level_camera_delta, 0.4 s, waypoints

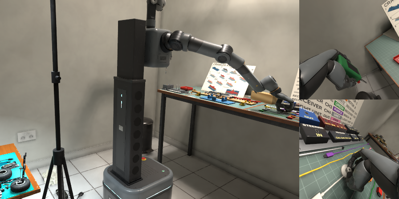R 871 332 1352, 7 100 -3, 92 -8 -39, 2, tips 17 32 106, 25 57 108, 6 44 72, -13 41 64. L 183 64 2262, 0 100 0, -70 0 -71, 36, tips 16 -18 123, 26 -70 124, 6 -70 125, -16 -87 121. Base. Camera 1135, 1 21 98, 100 -5 0

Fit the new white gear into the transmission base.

R500490501501500500498t501503499i500496499m500500495r500500495 L500498499500500500485t506463488i498524492m500515494r500500500 B500500500
